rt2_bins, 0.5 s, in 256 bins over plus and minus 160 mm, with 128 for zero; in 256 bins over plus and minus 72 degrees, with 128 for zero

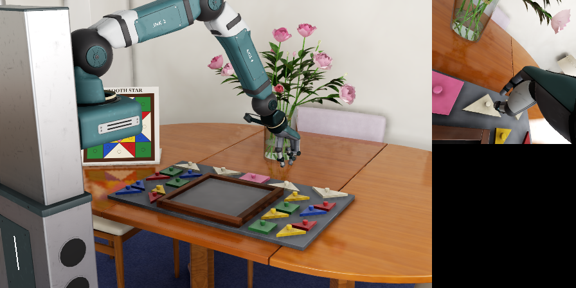R 692 -115 799, -1 0 -100, 98 -19 -1, 8, tips 15 30 124, 16 62 125, 6 43 73. Base. Camera -628 -1034 1338, 70 65 -29, 68 -73 -1

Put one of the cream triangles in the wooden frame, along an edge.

0 128 128 107 128 129 129 226 128 128 128 128 128 128 128 128 128 128 128 128
